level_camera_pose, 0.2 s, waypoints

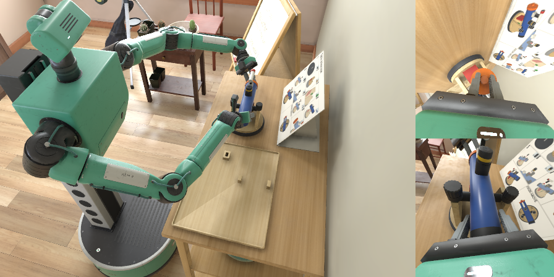R 136 995 1003, 41 58 71, 91 -35 -23, 65. L 192 985 1233, 28 47 -83, 68 -71 -17, 21. Base. Camera 1100, -3 75 66, 100 4 0
R534749501541558571591465477065 L548746558528547417568429483021 B500500500

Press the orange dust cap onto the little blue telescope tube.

R534749501540558571591466476080 L548746558528547417568429483038
